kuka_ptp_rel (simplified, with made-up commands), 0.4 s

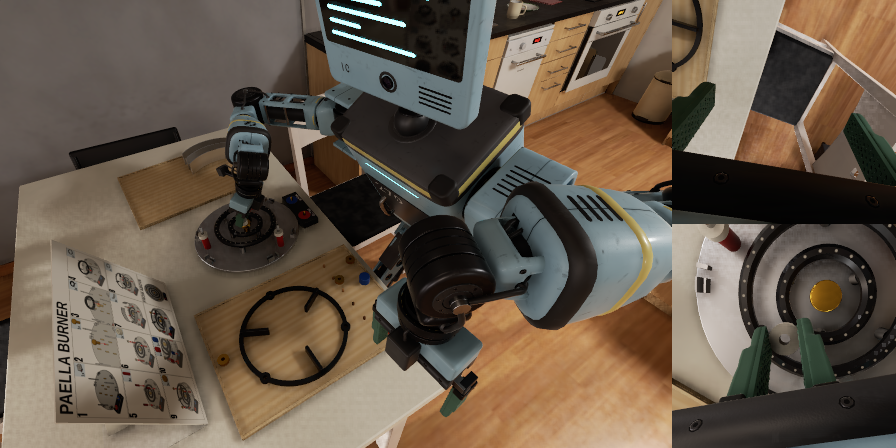R joints 112 65 -86 133 67 -100 -61, 423 -325 112, 20 -27 -94, -80 -60 0, 23. L joints 7 134 37 99 130 -88 32, 465 336 354, 0 0 -100, 0 100 0, 110. Torso joints 356. Base. Camera 666 440 815, -44 -57 -70, -79 62 -1

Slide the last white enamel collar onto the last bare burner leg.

R: PTP_REL {A1 0.15, A2 20.95, A3 0.92, A4 6.32, A5 0.36, A6 2.25, A7 -3.33}
R: GRIP(0.4)
L: PTP_REL {A1 0.00, A2 0.00, A3 0.00, A4 -0.07, A5 0.01, A6 -0.03, A7 -0.05}
